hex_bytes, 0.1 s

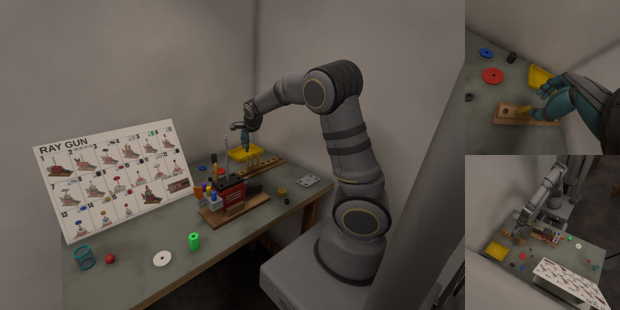R 45 370 809, 0 100 0, -12 0 99, 30, tips 13 18 105, 20 60 106, 6 61 105. Base. Camera 507, -1 45 89, 100 3 0

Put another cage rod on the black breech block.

7FE7FD80F800800800A14800800800800800800800800800800800800
